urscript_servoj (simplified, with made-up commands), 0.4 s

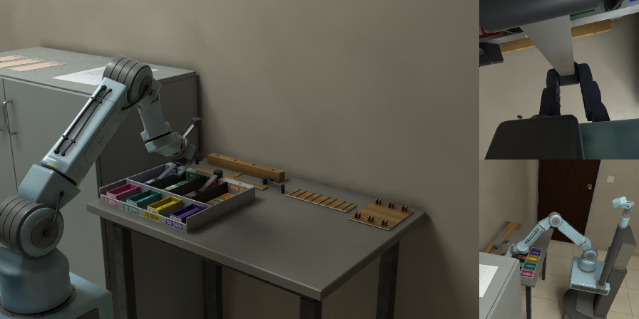R joints -1 46 23 97 -141 35 -58, 748 148 97, 85 1 -53, -1 100 0, 20. Torso joints 445. Base. Camera -616 -1133 724, 73 60 -32, 63 -78 -1
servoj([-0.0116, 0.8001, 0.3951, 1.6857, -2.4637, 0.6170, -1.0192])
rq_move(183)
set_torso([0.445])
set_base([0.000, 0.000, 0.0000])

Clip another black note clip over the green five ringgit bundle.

servoj([-0.0070, 0.8391, 0.4028, 1.6907, -2.5301, 0.6546, -0.9837])
rq_move(255)
